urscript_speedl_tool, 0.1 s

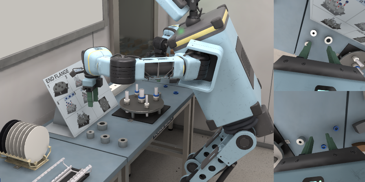R 130 830 2253, 0 100 -2, 42 2 91, 41. L -201 743 1719, 0 100 0, 27 0 96, 53. Base. Camera 908, 0 37 93, 100 1 0

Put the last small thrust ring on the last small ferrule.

speedl(in_tool([-0.016, 0.204, 0.071, 0.00, 0.00, 0.00]), a=5) # right
rq_move(160) # right
speedl(in_tool([0.000, 0.000, 0.000, 0.00, 0.00, 0.00]), a=5) # left
rq_move(132) # left
set_base([0.000, 0.000, 0.00])
